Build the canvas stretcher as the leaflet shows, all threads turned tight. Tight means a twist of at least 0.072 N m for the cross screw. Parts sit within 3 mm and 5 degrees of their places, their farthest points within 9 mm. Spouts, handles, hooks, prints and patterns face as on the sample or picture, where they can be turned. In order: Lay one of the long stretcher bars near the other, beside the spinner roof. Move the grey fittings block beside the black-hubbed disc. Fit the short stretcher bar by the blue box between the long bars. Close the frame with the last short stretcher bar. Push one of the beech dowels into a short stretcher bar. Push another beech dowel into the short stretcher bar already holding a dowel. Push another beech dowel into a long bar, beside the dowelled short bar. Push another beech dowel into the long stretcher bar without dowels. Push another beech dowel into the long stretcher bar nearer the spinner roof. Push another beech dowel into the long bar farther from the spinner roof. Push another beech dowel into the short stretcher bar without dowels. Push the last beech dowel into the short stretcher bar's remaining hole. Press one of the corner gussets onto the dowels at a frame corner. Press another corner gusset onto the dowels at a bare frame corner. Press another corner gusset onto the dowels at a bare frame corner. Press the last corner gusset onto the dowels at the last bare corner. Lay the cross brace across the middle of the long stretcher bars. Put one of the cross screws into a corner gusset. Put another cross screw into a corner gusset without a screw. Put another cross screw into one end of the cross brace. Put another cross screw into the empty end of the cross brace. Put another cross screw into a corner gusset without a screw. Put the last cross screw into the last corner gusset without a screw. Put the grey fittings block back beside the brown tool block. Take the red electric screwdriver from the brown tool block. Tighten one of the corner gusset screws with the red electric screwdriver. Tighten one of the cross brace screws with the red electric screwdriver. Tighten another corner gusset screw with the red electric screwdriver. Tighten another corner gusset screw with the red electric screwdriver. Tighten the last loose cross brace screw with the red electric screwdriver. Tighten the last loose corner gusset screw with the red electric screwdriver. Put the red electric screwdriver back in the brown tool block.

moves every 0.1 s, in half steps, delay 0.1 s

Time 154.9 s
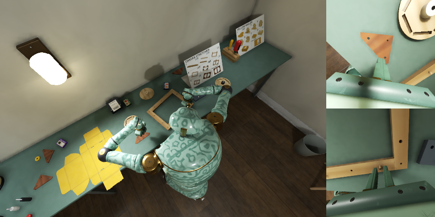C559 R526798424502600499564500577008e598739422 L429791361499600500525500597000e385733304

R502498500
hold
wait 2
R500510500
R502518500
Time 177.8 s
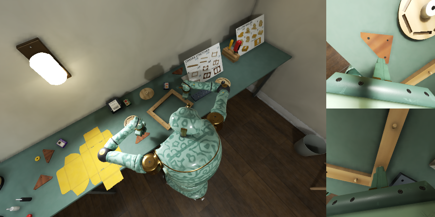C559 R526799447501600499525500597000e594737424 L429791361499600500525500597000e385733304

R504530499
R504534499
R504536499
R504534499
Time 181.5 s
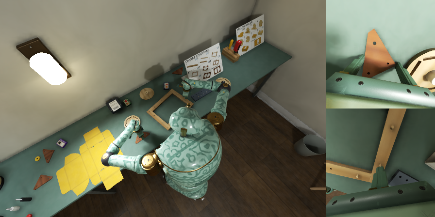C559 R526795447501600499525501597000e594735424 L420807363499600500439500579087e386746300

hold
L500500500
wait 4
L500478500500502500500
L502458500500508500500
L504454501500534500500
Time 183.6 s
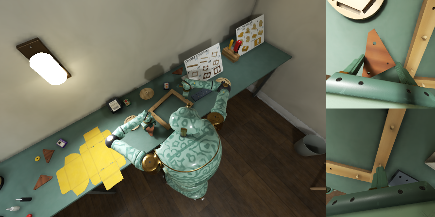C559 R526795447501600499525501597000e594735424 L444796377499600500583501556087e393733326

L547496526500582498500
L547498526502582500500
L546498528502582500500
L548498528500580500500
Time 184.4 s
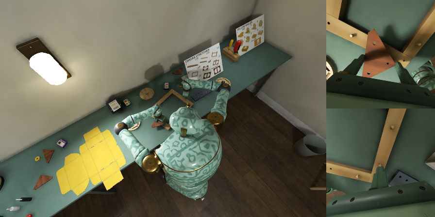C559 R526795447501600499525501597000e594735424 L464796389500600501583501445087e407726345

L548498528500582500500
L548498528500582500500
L545498526502580500500
L540500521502572500500
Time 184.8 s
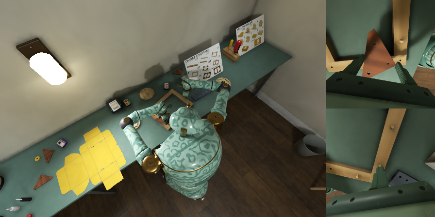C559 R526795447501600499525501597000e594735424 L474795395499600501538501408087e417722352

L533502516502558498500
L521508513500536498500
L509512506500516500500
L504510501
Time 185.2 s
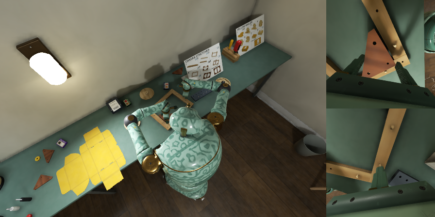C559 R526795447501600499525501597000e594735424 L480797398500600501504501400087e424722356

hold
hold
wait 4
L500500478
L502500455
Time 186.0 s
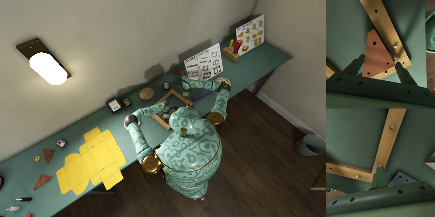C559 R526795447501600499525501597000e594735424 L480798398500600501503501400087e424722357

L503498438
L503500436
L502506453498500500500
L502510475
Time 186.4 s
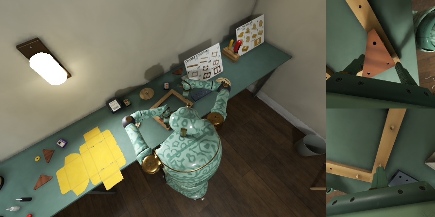C559 R526795447501600499525501597000e594735424 L481798388500600502503502400087e420722354

L500510490
L499510496
hold
hold
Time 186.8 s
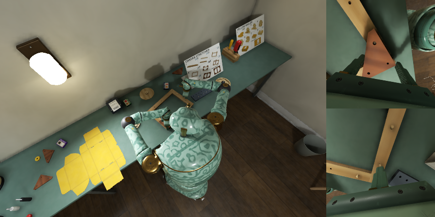C559 R526795447501600499525501597000e594735424 L481800385500600502503502400087e419723353

hold
L500500500500500500500
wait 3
L500500500500500500521
hold
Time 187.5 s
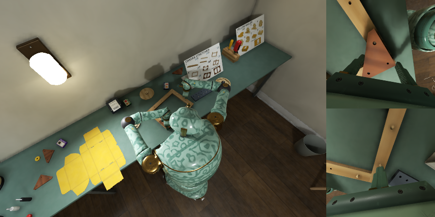C559 R526795447501600499525501597000e594735424 L481800385500600502503502400087e419723353

hold
hold
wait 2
L500492500498492500500
L498484502498478500500
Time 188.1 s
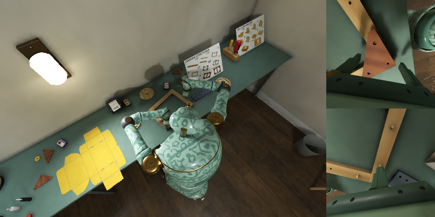C559 R526795447501600499525501597000e594735424 L481800385500600502503502400108e419723353

L499486504500454500500
L499494506500432500500
L500498510500422500500
L500498512500418500500
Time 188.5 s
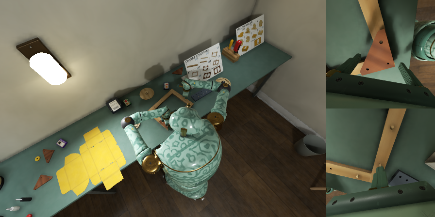C559 R526795447501600499525501597000e594735424 L481798386500600501533501405108e419723353

L502498510500416500500
L502498510500418500500
L500498510500416502500
L500500510500418502500
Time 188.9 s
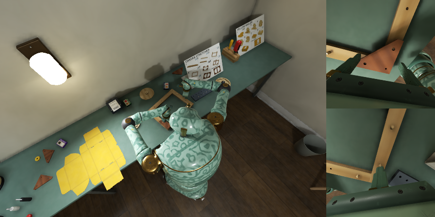C559 R526795447501600499525501597000e594735424 L481797388500600501581500441108e419727353

L500500510500426500500
L499498508500438500500
L501498506500456500500
L500500502502474500500
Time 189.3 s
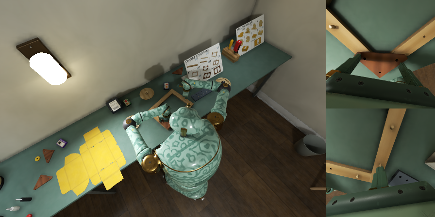C559 R526795447501600499525501597000e594735424 L481797390500600501600500490108e419731354

L500508500502488500500
L500514498
L500518500
L500518500
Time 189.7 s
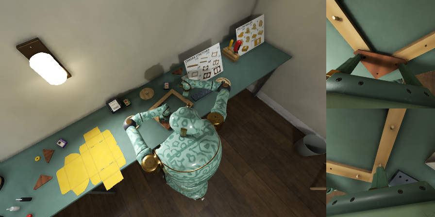C559 R526795447501600499525501597000e594735424 L481799391500600501600500503108e419733354

L498524498
L498530498
L498534498
L498528498
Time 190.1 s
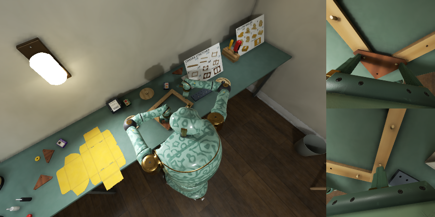C559 R526795447501600499525501597000e594735424 L481801391499600502600500503108e419734354

hold
R498500502
hold
hold
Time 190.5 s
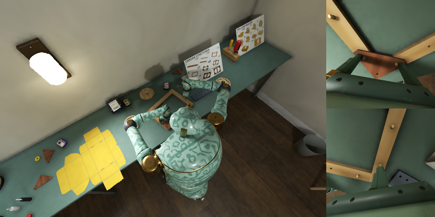C559 R526795446501600499525501597000e594735424 L481801391500600501600500503107e419734354

R500490500 L498512498
R500482500 L500498498
R498484500 L500490498
L499480496
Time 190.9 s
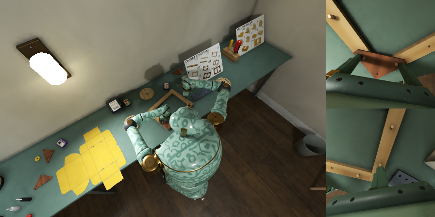C559 R526793447501600499525501597000e594735424 L481801391500600501600500503108e419734354

L493468493
R502500500 L484460489e481482487
L461458475
L440456460
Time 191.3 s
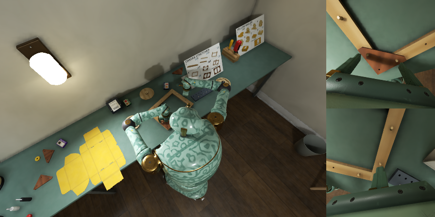C559 R526792447501600499525501597000e594734424 L479795390500600501600500502108e417731352

L426454450
L421456447498500500500
L421458445
L421458445
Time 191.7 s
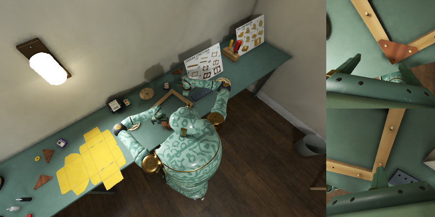C559 R526792447501600499525501597000e594734424 L465786381500600502600500502108e404725341

L421458445
L419458446
L419458446
L421460447
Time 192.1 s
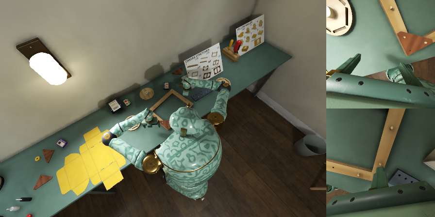C559 R526792447501600499525501597000e594734424 L448777370500600501600500502108e392719323

L433466453
L445472463
L463480474
L477486484
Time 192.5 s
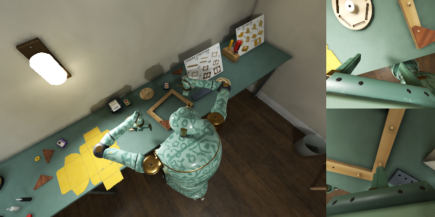C559 R526792447501600499525501597000e594734424 L434770360500600501600500502108e386715305

L490494492
hold
hold
hold
B500502500
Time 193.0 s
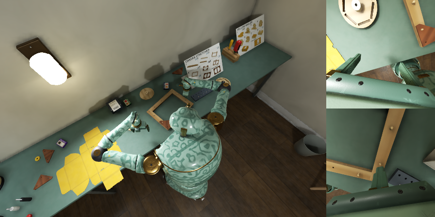C559 R526792447501600499525501597000e594734424 L430769358500600501600500502108e385714301

B500506500
B500511500
L498500498 B500516500
B499521500
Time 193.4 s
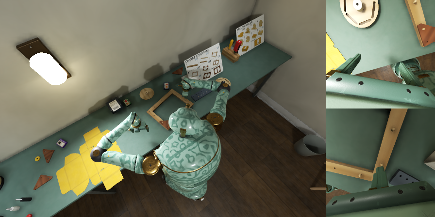C559 R524792446501600499525501597000e592734423 L429769357499600501600501502108e383714300

R500498498 B499526500
B499530500
B499534500
B499538500
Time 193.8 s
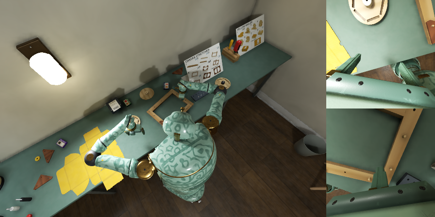C559 R516792440501600499525501597000e584734417 L420769351499600501600501502108e375714294

B499543501
B499547501
B499550500
B499553500
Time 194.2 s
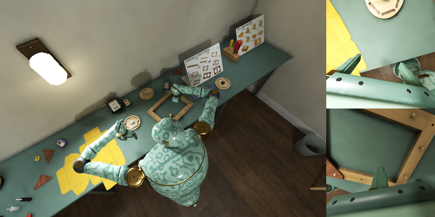C559 R501792430501600499525501597000e569734408 L405769341500600501600500503108e360714284

B499556500
B499559501
B499562501
B498564501
